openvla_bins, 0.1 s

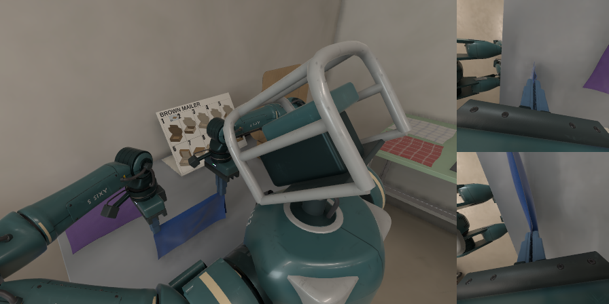R -22 122 730, -1 87 50, -65 -38 66, 2. L -194 200 607, 5 85 53, -65 -38 66, 2. Base. Camera 624, -2 -86 -52

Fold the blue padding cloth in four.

140 124 133 128 128 128 7 140 125 133 128 128 128 7 128 128 128
